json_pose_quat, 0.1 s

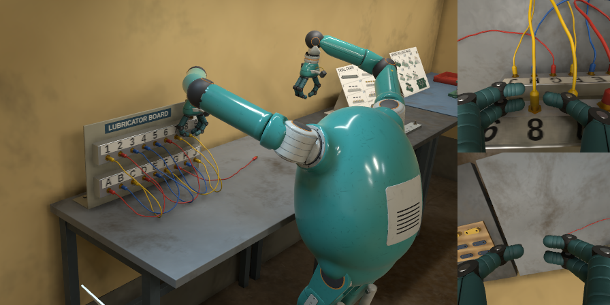R 453 -278 302, 5 0 -100, 1 100 0, 24, tips 0 -21 129, 12 20 130, -12 20 130. L 594 194 184, 9 1 -100, -7 100 1, 22, tips 0 20 129, 12 -19 130, -12 -19 131. Base. Camera -936 1337 861, 70 -61 -36, -64 -76 5
{"right": {"position": [0.453, -0.278, 0.302], "rotation": [0.023, 0.007, 1.000, 0.000], "gripper": 0.024, "thumb": [0.000, -0.021, 0.129], "index": [0.012, 0.020, 0.130], "middle": [-0.012, 0.020, 0.130]}, "left": {"position": [0.594, 0.194, 0.184], "rotation": [0.043, -0.036, 0.998, 0.005], "gripper": 0.022, "thumb": [0.000, 0.020, 0.129], "index": [0.012, -0.019, 0.130], "middle": [-0.012, -0.019, 0.131]}, "base": [0.000, 0.000, 0.000]}

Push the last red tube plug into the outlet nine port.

{"right": {"position": [0.452, -0.278, 0.303]}, "left": {"position": [0.565, 0.203, 0.209], "rotation": [0.043, -0.037, 0.998, 0.005], "gripper": 0.024, "thumb": [0.000, 0.021, 0.130], "index": [0.012, -0.020, 0.130]}}
